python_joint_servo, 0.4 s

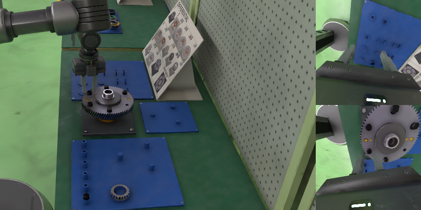R joints 103 9 -113 112 -66 4 90, 442 -70 155, 1 0 -100, 98 20 1, 26. L joints 103 46 -113 124 -74 0 79, 430 301 160, 0 0 -100, 100 4 0, 75. Torso joints 782. Base. Camera 396 -1419 987, 19 81 -55, 98 -17 9
right.servo_j([1.791, 0.151, -1.964, 1.956, -1.157, 0.065, 1.573])
right.gripper.move(0.026)
left.servo_j([1.799, 0.795, -1.975, 2.170, -1.283, 0.001, 1.385])
left.gripper.move(0.075)
torso.move(0.782)
base.move(0.000, 0.000, 0.000)

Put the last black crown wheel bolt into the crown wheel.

right.servo_j([1.845, 0.449, -2.075, 2.136, -1.117, 0.012, 0.947])
right.gripper.move(0.029)
left.servo_j([1.800, 0.793, -1.975, 2.171, -1.284, 0.001, 1.388])
